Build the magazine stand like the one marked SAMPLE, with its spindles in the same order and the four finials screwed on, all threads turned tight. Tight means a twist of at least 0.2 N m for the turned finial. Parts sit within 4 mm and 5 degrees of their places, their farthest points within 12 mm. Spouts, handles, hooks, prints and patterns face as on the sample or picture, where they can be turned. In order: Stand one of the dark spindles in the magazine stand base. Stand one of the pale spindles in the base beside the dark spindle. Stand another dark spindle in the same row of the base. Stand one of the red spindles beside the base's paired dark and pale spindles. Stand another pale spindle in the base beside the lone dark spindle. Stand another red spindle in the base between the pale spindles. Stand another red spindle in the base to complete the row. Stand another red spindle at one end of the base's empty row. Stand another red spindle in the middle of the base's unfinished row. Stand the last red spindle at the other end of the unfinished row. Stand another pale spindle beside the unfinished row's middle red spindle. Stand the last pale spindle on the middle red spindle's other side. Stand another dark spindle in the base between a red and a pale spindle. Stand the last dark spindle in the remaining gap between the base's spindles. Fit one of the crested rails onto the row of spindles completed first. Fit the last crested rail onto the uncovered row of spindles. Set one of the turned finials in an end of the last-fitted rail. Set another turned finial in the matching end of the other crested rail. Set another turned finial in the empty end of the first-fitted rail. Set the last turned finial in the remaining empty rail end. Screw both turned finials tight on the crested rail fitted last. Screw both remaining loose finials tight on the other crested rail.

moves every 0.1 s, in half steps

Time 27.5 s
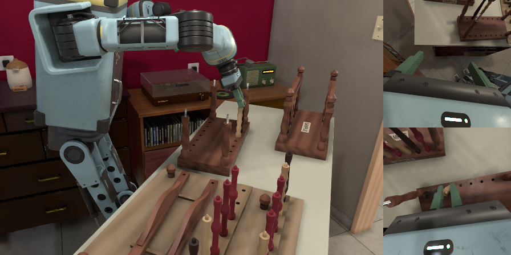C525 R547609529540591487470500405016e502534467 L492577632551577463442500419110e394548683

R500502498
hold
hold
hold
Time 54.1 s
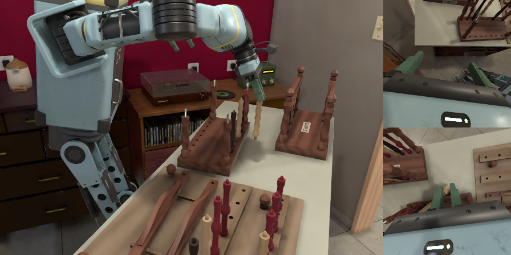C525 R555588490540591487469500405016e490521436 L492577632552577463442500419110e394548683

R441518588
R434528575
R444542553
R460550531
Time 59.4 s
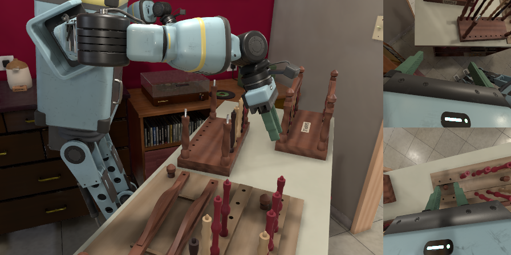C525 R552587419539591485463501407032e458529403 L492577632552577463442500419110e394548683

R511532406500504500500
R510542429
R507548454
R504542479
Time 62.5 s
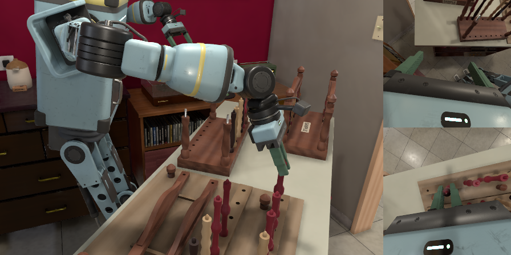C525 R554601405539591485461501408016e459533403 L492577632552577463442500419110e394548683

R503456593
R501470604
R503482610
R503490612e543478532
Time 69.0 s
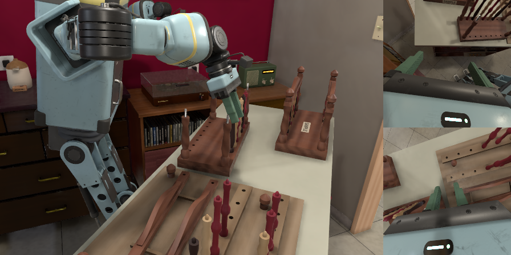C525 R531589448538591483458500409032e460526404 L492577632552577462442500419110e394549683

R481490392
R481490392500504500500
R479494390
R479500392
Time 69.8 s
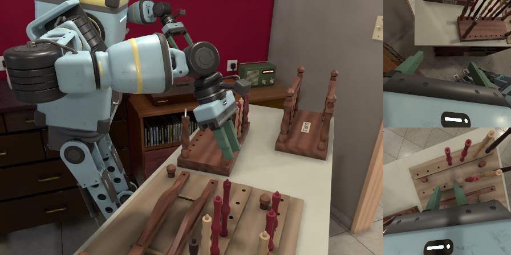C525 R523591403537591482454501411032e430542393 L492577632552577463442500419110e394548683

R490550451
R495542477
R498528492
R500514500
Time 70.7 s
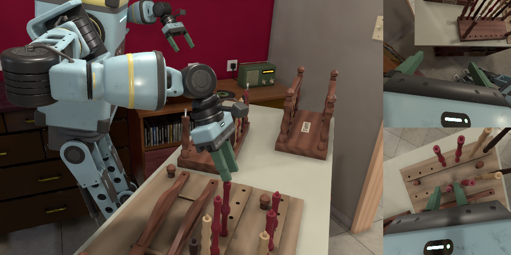C525 R522600399537591481454500411032e427544393 L492577632552577463442500419110e394548683

R500538500
R500548500
R500542500
R500528500
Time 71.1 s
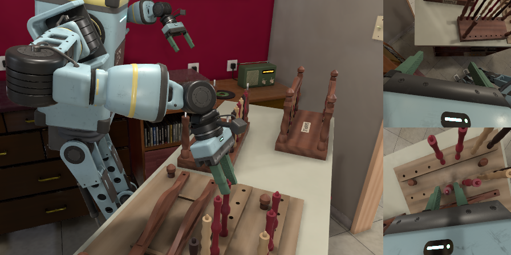C525 R522608399537591481454500411032e429544393 L492577632552577463442500419110e394548683

R500514500
hold
hold
R500498500500500500468
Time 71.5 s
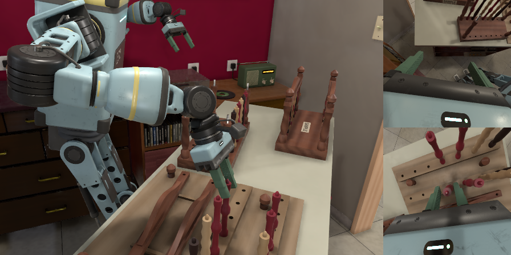C525 R522611399537591481454501411032e429544393 L492577632552577463442500419110e394548683

hold
R500500500
hold
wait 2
R500492500
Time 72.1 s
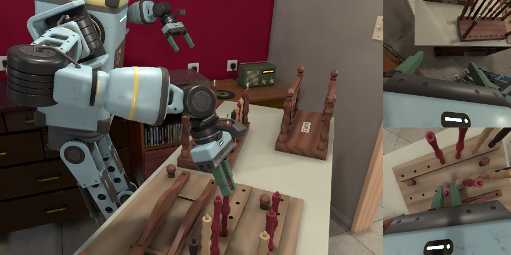C525 R522611399537591481454501411016e429544393 L492577632552577463442500419110e394548683

R500480500
R503460504
R506448509
R515442532
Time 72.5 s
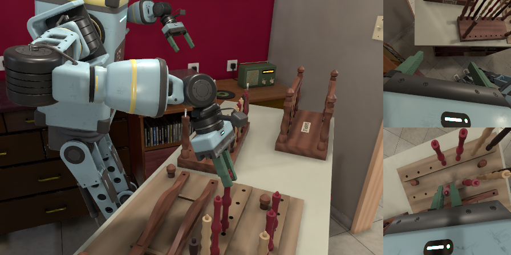C525 R523603399537591481454501411016e428543393 L492577632552577463442500419110e394548683

R524444556
R533454577500498500500
R535468591
R537480597500496500500
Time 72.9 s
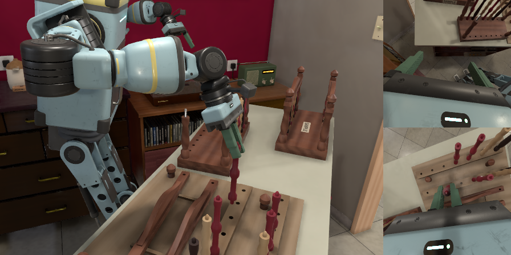C525 R528594412537591481455500411016e438539395 L492577632552577463442500419110e394548683

R541484598e574464523
R549488596500496500500e584462531
R554488593e586462539
R554496591500498500500e588468547
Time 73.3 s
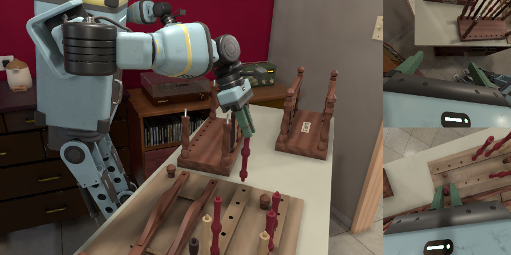C525 R538592435537591482457500410016e456532401 L492578632551577463442499419110e394548683

R554486593502496498500
R544494595
R537492598500496500500
R519492602
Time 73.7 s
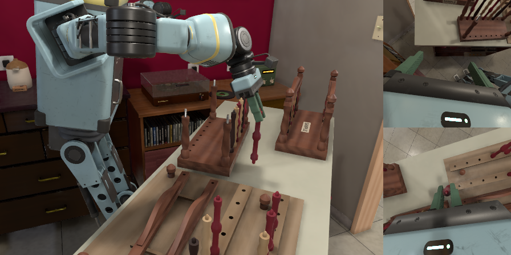C525 R548589455538591483459500409016e472526413 L492577632552577463442500419110e394548683

R499496602500496500500e552482552
R474502599e540484543
R456508591500496500500e530490537
R444518581e525496530
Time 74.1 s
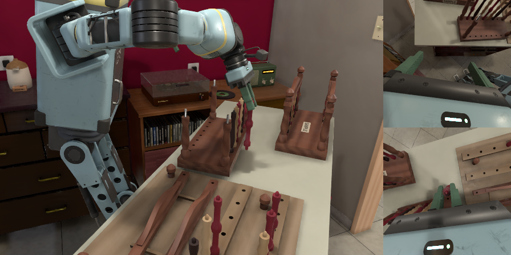C525 R545589474538591483461500408016e482523423 L492577632551577463442500419110e394548683

R439528570502498500500
R449546548500498502500
R467546527
R484540512
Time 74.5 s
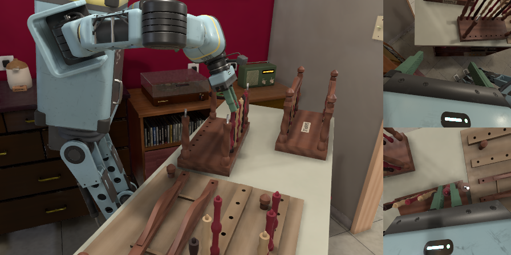C525 R534597487539591484462500407016e486525427 L492577632552577463442500419110e394548683

R495528503
R500512500
hold
hold
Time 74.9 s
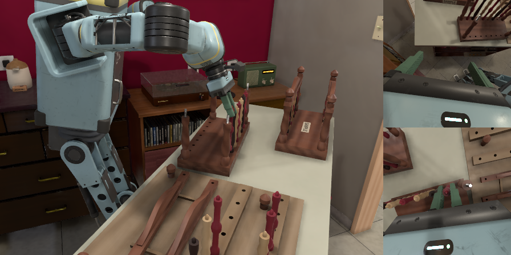C525 R533601487539591484462500407016e486527428 L492577632552577463442500419110e394548683

R500508500
R502516500
R502518500
R500514500
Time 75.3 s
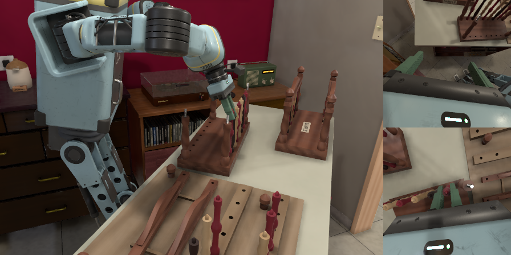C525 R533604487538591484462500407016e487529428 L492577632552577463442500419110e394548683

R500514500
R500516500
R500522500
R500528500
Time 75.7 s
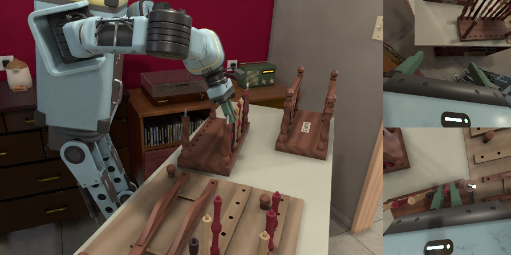C525 R533607487539591484462500407016e487530428 L492577632552577463442500419110e394548683

R502530498
R504530497
R504524497
hold
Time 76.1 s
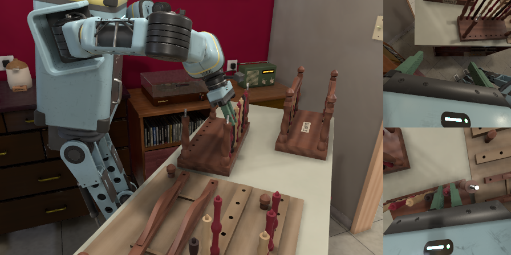C525 R534609487540590484462501407016e488532429 L492577632552577463442500419110e394548683

hold
hold
R497514496
R493504497498500502516
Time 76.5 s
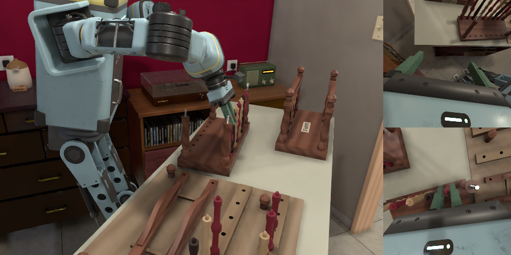C525 R533609488539591485462501407017e488532429 L492577632551577463442499419110e394548683

hold
R502498498
hold
hold
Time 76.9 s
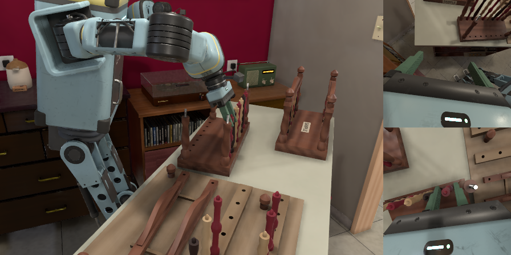C525 R533609487539591484462500407032e488532428 L492577632552577463442500419110e394548683

hold
hold
R500490502e501488504
R500478500
R502458491
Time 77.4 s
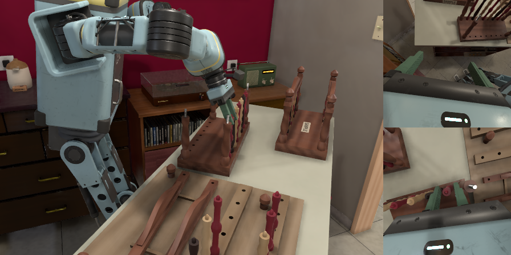C525 R533607487539591484462500407032e488530429 L492577632552577463442500419110e394548683

R505444476500502502500
R516442448
R522448420500504500500
R524460401500506500500
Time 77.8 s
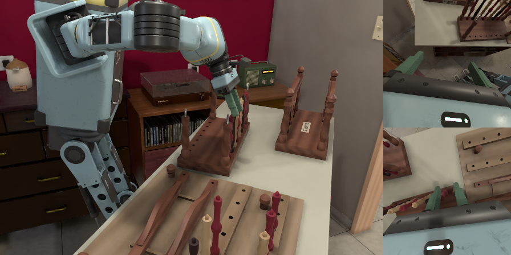C525 R536596479539591484461500408032e480526420 L492577632552577463442500419110e394548683

R522472393500506500500e441498445
R518482390500506500500
R513486389500506500500
R511494387500506500500
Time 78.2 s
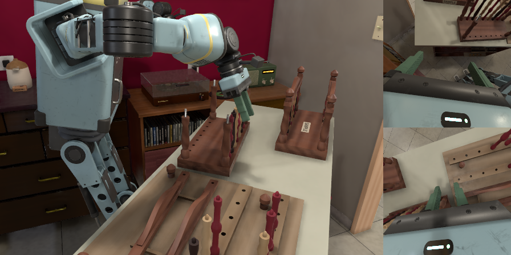C525 R540590457538591482457500410032e467527409 L492577632552577463442500419110e394548683

R511492385500508500500
R511492387500508500500
R511490389500506500500
R511490389500506500500e461506480
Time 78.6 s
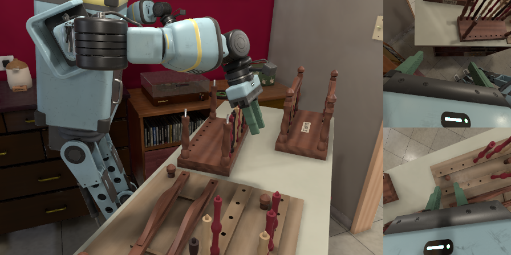C525 R543588430537591481453501412032e457531402 L492577632552577463442500419110e394548683

R511492387498506500500
R513496387498506498500
R513504389500506500500
R512516391500506500500
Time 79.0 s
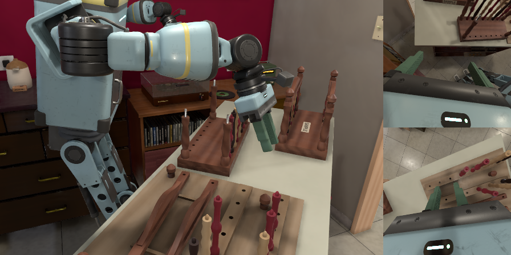C525 R545588406536591479449501414032e451533399 L492577632552577463442500419110e394548683

R512528399500506498500
R508542421
R505550448498502500500
R503544475
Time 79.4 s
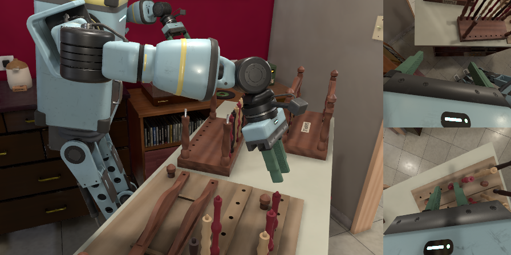C525 R547596388535591478446501416032e452535399 L492577632552577463442500419110e394548683

R501530494
R500514500
hold
hold
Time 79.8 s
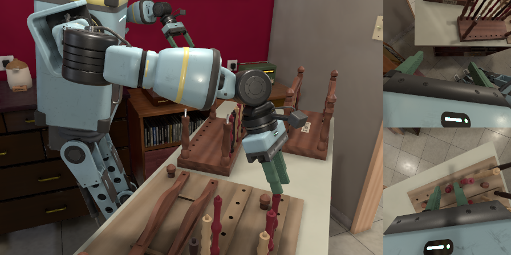C525 R547600387535591478446500416032e453536399 L492577632552577463442500419110e394548683

R500510502
R500522502
R500538500e507500503
R500548498
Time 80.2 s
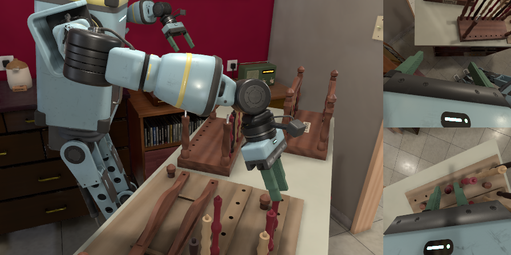C525 R547606388535591478446500416032e454536400 L492577632551577463442500419110e394548683

R500542500
R500528500
R500514500
hold
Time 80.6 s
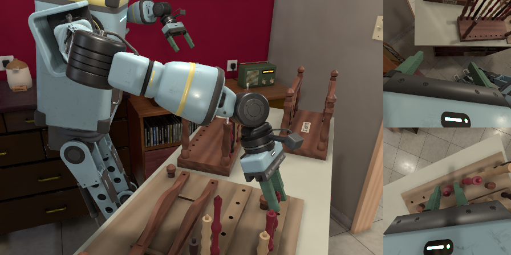C525 R547611388535591478446500416032e455538400 L492577632552577463442500419110e394548683

hold
R500500500500500500468
hold
hold
hold
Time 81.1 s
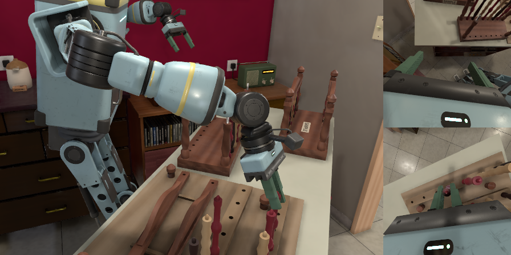C525 R547611388535591478446500416016e455538400 L492577632552577463442500419110e394548683

hold
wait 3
R500492500
R500478502
R499460504
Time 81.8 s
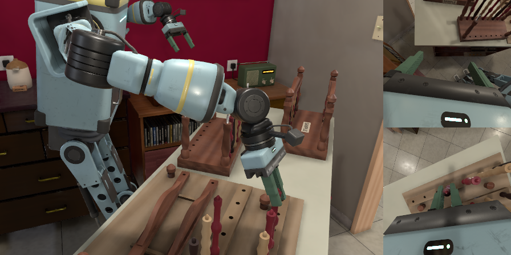C525 R547608388535591478446500416016e454537400 L492577632552577463442500419110e394548683

R497446513
R487442535500498500500
R480444561500494500500
R473456583500490500500
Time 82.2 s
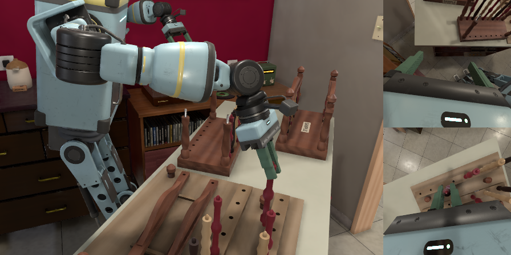C525 R544596397536591479449500414016e450535398 L492577632552577463442500419110e394548683

R465468595500486500500
R462480600502482502500
R460488602502482502500
R460494602500482502500e489494496
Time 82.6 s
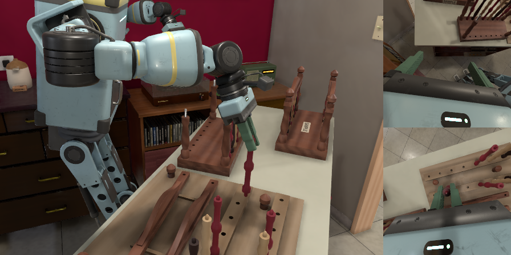C525 R536592419539591483460500409016e445536397 L492577632552577463442500419110e394548683

R461496604500480500500
R463496606500480500500
R461502604500482502500
R465500605500482502500
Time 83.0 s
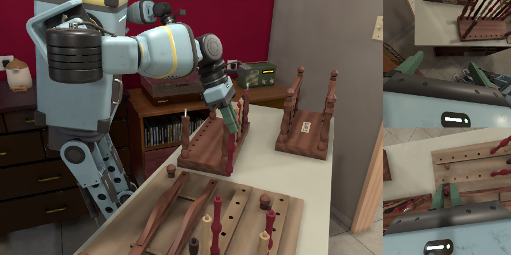C525 R527591441541591488473500404016e447535397 L492577632552577463442500419110e394548683

R467500607500480500500e536482515
R470500609502480500500e545476521
R474498608502482500500
R476498609500482502500
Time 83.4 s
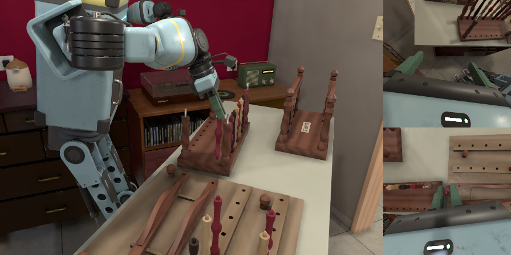C525 R521591464542591494486500401016e456530402 L492577632551577463442500419110e394548683

R482494610500480500500
R487496611500480500500
R491494612500482500500e579468567
R493494614500482502500e576466572
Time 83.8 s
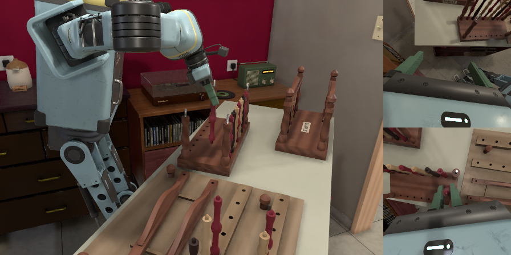C525 R518590487542591500500499400016e473524413 L492577632552577463442500419110e394548683

R497492613502480500500e570472579
R499494611502480500500e564480583
R501492610500482500500e561484587
R503492612500482500500e556486592
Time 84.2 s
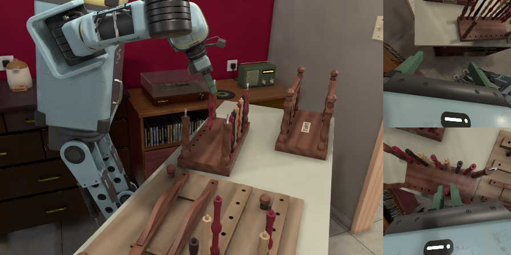C525 R518588511542591506514500401016e487519432 L492577632552577463442500419110e394548683

R505494613500480500500e548490594
R507498611500480500500e540494594
R509498611502482500500e534498593
R507504611502482500500
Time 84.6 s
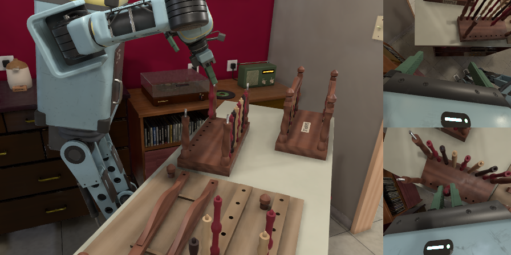C525 R520588535540591511527500404016e496518452 L492577632552577463442500419110e394548683

R507510609500482500500
R506520607500484500500
R504532599502488500500
R503544575502492498500
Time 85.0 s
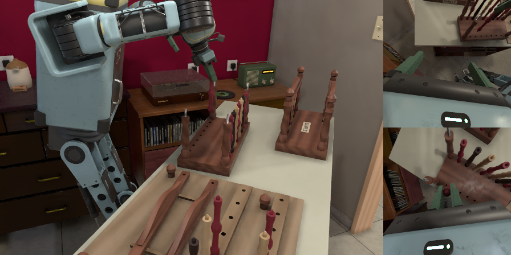C525 R521592555538591515537500407016e501522473 L492577632552577463442500419110e394548683

R504550546
R502542520502498500500
R501528504
R500514498
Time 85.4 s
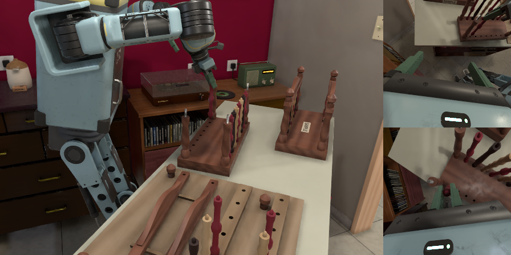C525 R521600561539591517539500408016e502528479 L492577632552577463442500419110e394548683

hold
R500500500
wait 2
R500506500
R500512498
